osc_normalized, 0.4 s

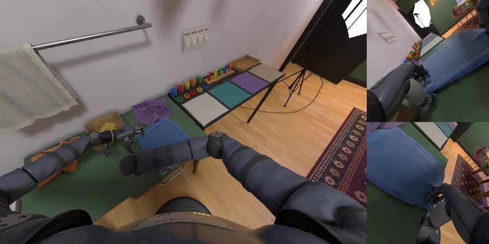R 325 130 828, -9 11 -99, 61 -78 -14, 49, tips 15 16 124, 21 80 125, 4 80 125, -13 77 121, -27 79 109. L 501 267 828, 23 -30 -93, -57 73 -38, 47, tips 15 -16 124, 21 -78 125, 4 -78 125, -13 -77 122, -27 -79 110. Base. Head 0 52. Camera 125 0 1457, 62 0 -79, 0 -100 0

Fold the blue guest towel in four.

[-0.006, 0.009, 0.007, 0.000, 0.000, 0.000, 0.04, 0.000, 0.000, 0.000, 0.000, -0.011, 0.001, -0.002, -0.011, 0.000, 0.000, 0.000, 0.000, 0.000, 0.000, 0.000, -0.006, 0.009, 0.012, 0.000, 0.000, 0.000, 0.04, 0.000, 0.000, 0.000, 0.000, 0.000, 0.000, 0.000, 0.000, 0.000, 0.000, 0.000, 0.000, 0.000, 0.000, 0.000, 0.000, 0.000, 0.000, 0.000, 0.000]
